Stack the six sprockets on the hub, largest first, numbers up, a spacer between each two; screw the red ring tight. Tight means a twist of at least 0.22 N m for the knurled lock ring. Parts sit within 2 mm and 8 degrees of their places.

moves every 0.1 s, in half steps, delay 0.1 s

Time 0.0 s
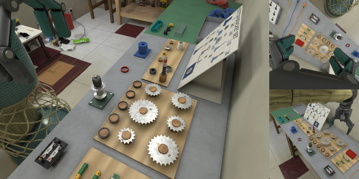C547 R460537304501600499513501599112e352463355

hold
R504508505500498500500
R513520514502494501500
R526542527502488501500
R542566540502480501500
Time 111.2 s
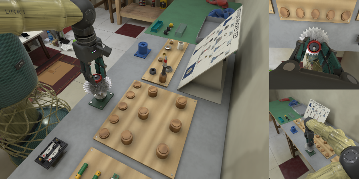C547 R460601364500600501428500430042e387511273

R501500498497612501500e480444546
R498500499497614501500
R498500499497616501500e478440559
R498500499496616503500
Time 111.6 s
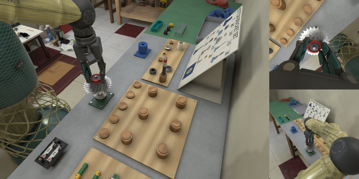C547 R460601364501600501402500519042e381496286

R498500499496616503500
R498500499496616503500e475442577
R498500499497614501500
R496500498499614502500
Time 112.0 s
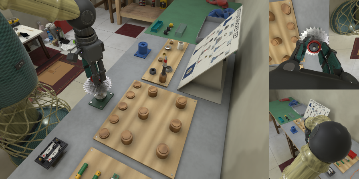C547 R460602364500600501451500587042e376484302

R498500499497614501500
R498500499496616503500e476452605
R497500501496616503500
R497500501496616503500
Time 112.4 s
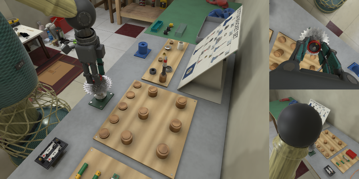C547 R460602364500600501535499594042e371474323

R497500501497616501500e481468619
R497500501496616503500
R497500501496614503500e487484624
R497500501496614503500
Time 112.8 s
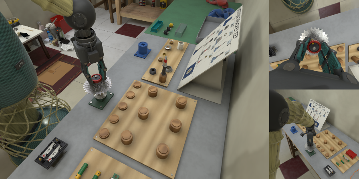C547 R460602364500600501594499534042e367469347

R499500502496600503500
R499500502496578503500e496504588
R499500502496548503500
R499500502499518502500
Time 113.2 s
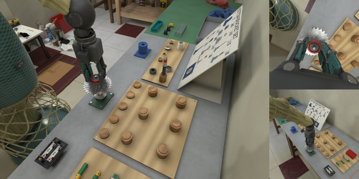C547 R460601364501600500598500478042e366468363

hold
hold
R499500502500494500516
R499500502502486501500
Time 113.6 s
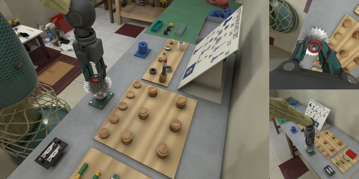C547 R460601364500600500597500475042e366469366

R499500502502460501500
R501500498500430500500
R500500500500406500500e510502404
R500500500500392500500
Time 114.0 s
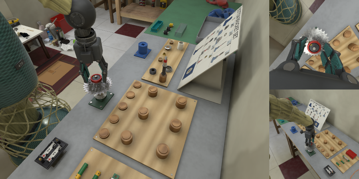C547 R460602364500600500597500522058e367468352

R498500499502386501500
R500500500502386501500e518520380
R500498500503384499500
R500500500503386499500
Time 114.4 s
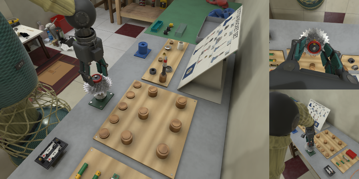C547 R460602364500600500555500584058e370471333

R500500500500386500500e523540397
R501500503500384500500
R500500500500386500500
R498500499502386501500e526554407
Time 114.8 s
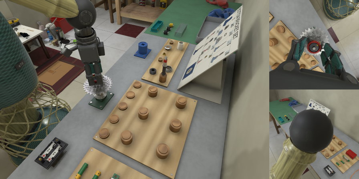C547 R460601364500600499461500592058e375482305

R499500502502386501500
R502502501503386499500e527560419
R499502502501384498500
R497500501500384500500e525562434
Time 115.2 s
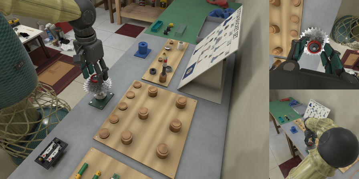C547 R460602364500600500408500540058e380491291

R499500502500386500500
R503500499502386501500
R500500500502388501500e524556454
R499500502500388500500
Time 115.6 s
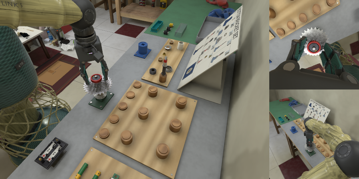C547 R460601364500600500410500456058e385504279

R499502502500390500500e520552466
R499500502502390501500
R500500500502390501500
R500500500500390500500e517544475
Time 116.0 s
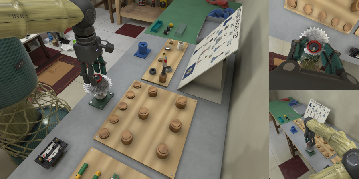C547 R460601364500600500483500402058e390517270

R499500502500392500500
R499500502502394501500
R499500502502408501500e514538482
R500500500500432500500
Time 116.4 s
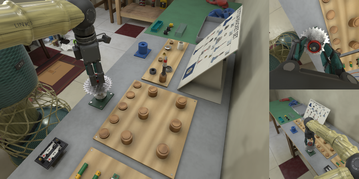C547 R460601364500600500550500413058e392524266

R500502500500462500471
R499500502500490500500
R499500502500522500500
R499500502500552500500
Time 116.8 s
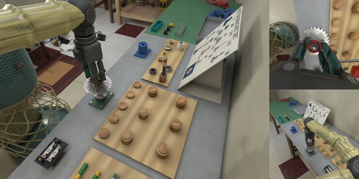C547 R460602364500600500567500426042e394528265

R500500500500578500500e490476511
R500500500500596500500
R502500501500606500500e487462520
R502500501497608501500
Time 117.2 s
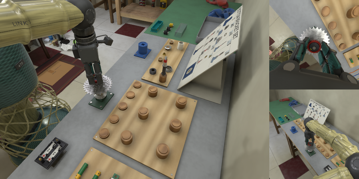C547 R460602364500600500502500400042e391520268

R500500500497610501500e484456526
R501500498498610499500
R501500498498610499500
R501500498497608501500e483450536
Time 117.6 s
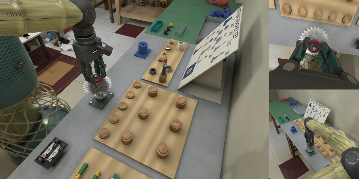C547 R460602364500600501436501424042e388513272

R501500498497608501500
R501500498497608501500e481446544
R499500497496610503500
R499500497496608503500e479444557
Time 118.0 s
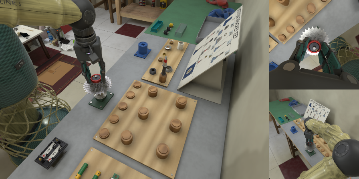C547 R460602364500600501400500495042e384502280

R499500497496608503500
R498500499497608501500e479444566
R498500499497610501500
R498500499497610501500
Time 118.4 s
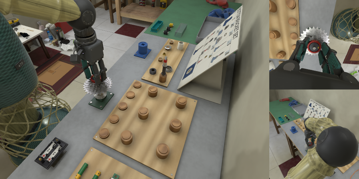C547 R460602364500600501436500576042e378487296

R496500498496608503500e475448586
R496500498496608503500
R496500500497610501500
R497502501497610501500e480456602
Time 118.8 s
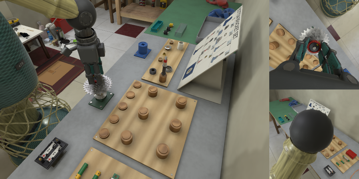C547 R460602364500600501501499600042e374479310

R497500501497610501500
R500500500499610502500
R500500500497612501500e483476613
R500500500496612503500
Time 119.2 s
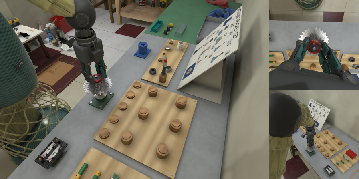C547 R460602364500600501580499560042e369470337

R500500500497594501500
R500500500497568501500
R500500500497536501500
hold
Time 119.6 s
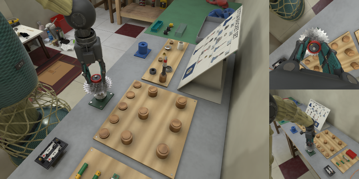C547 R460602364500600500599500515042e367469352

R500500500500504500500
hold
R500500500500502500500
R500500500500504500500
R500500500500508500500
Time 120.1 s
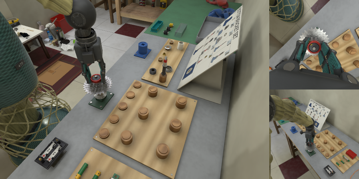C547 R460602364500600500599500513042e367468353

R500500500500526500500
R500500500500552500500e497500548
R499500502497560501500
R500500500497548501500
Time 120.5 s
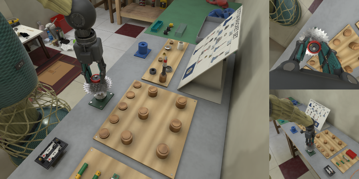C547 R460602364500600501600500494042e367468358

R500500500500530500500
R500500500500514500500
R500500500500506500500
hold
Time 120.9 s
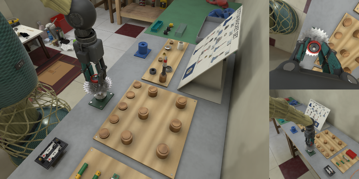C547 R460602364500600500596500471042e367469365

hold
R500500500500504500520
hold
hold
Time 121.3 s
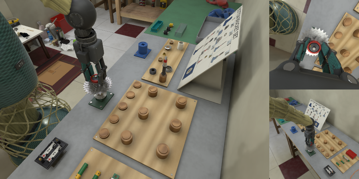C547 R460602364500600500595500470058e367469366

hold
R500492500500500500500
R500478500
R499456502
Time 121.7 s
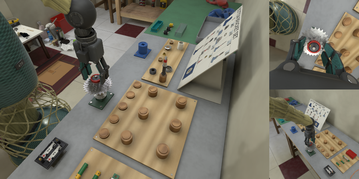C547 R460601364500600500595500469062e366469366

R497434501e463486494
R500418500500500500518e455484492
R501408498e453486495
R500416500e460488486
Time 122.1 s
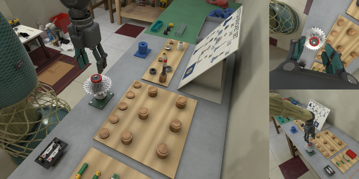C547 R460586364500600500595500469068e359466365

R501440503e477490458
R502468501e491494448
R501490498e499498468
hold
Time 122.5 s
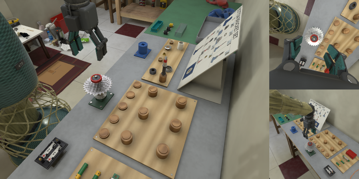C547 R460574363500600500595500469080e352464357

hold
hold
hold
hold
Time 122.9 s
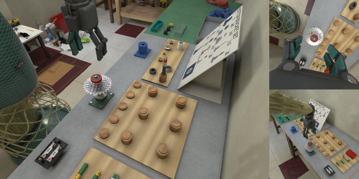C547 R460574364500600500595500469080e352464357

hold
hold
hold
hold
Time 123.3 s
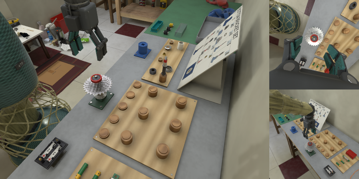C547 R460574364500600500595500469080e352464357

hold
hold
hold
hold
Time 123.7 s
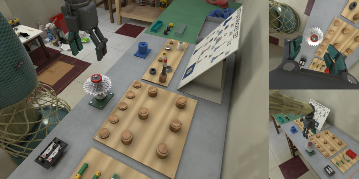C547 R460574364500600500595500469080e352464357

done
